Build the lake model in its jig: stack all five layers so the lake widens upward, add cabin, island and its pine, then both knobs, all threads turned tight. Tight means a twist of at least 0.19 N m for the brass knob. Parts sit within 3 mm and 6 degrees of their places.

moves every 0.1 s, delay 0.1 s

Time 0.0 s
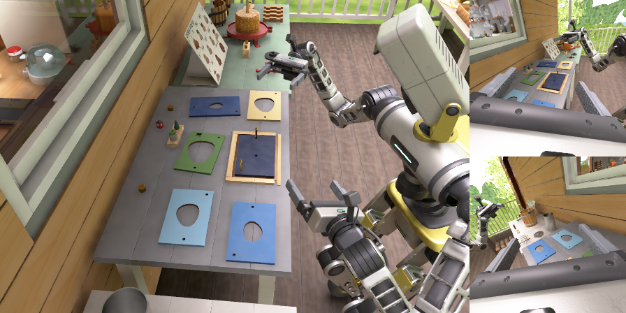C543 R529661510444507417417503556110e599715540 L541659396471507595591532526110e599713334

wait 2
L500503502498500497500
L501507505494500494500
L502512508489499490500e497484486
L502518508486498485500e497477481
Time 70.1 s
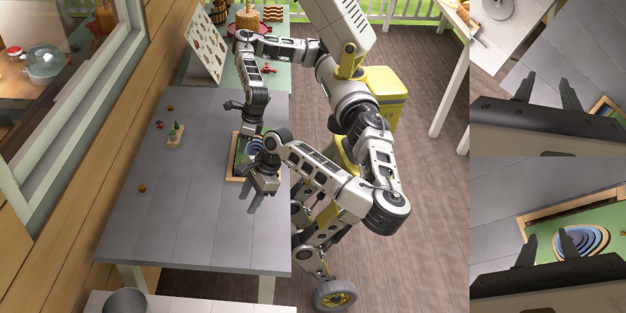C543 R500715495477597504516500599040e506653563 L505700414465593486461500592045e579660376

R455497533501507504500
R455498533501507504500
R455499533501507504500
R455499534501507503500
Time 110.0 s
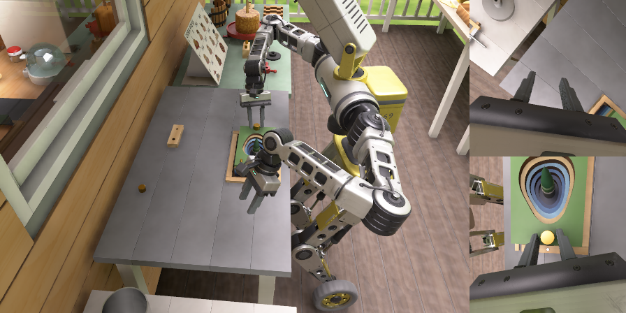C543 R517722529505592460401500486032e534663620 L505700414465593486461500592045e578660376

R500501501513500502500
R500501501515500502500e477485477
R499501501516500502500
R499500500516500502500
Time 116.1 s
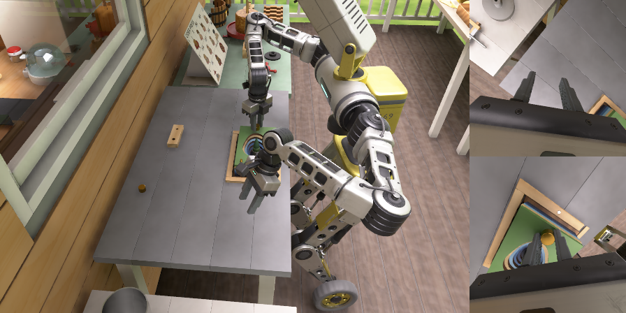C543 R517723530500600500582500558024e518653601 L505700414465593486461500592045e578661376

hold
R500501500500502500500
hold
R500501500500500500510
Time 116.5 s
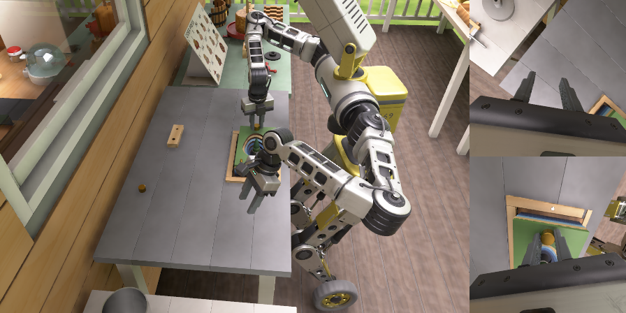C543 R517723530500600500595500530024e518652600 L505700414465593486461500592045e578660376

R500501500500500500508
hold
hold
R500500500500495500500
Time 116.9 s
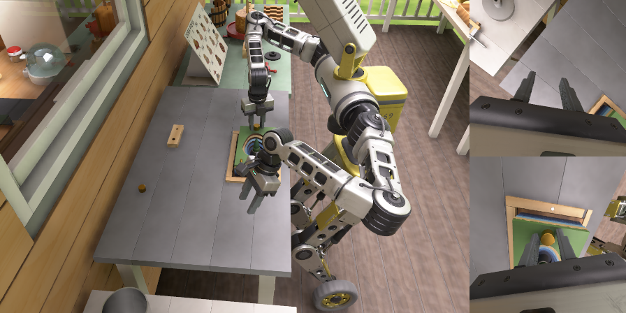C543 R517723530500600500596500530032e518652600 L505700414465593486461500592045e578660376

R500500500500475500500
R500500500500454500500
R500500500500443500500
R500500500500441500500e500500500
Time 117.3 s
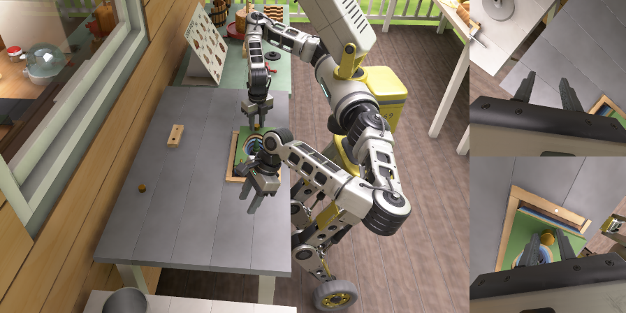C543 R517723530500600500580500560032e517653600 L505700414465593486461500592045e578660376

R500500500500441500500
R500499500500440500500
R500500500500440500500
R500500500500441500500e500500500
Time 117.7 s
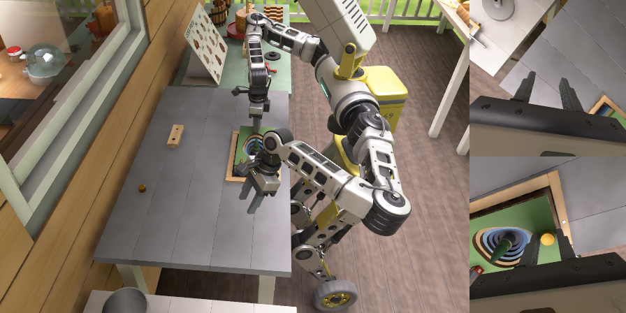C543 R517723530500600500505500600032e517653600 L505700414465593486461500592045e578660376

R500500500500441500500
R500500500500440500500
R500500500500440500500e500500499
R500500500500441500500
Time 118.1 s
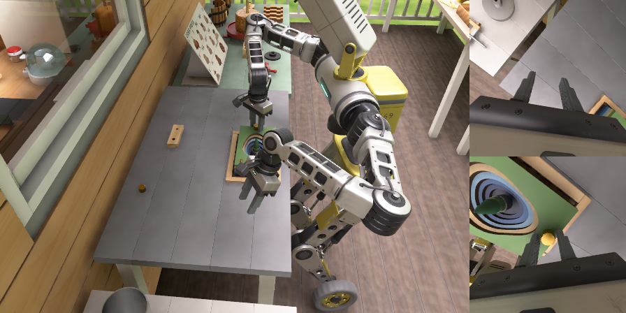C543 R517723530500600500427500568032e517654601 L505700414465593486461500592045e578660376

R500500500500441500500
R500500500500440500500
R500500500500440500500e500500500
R500500500500441500500
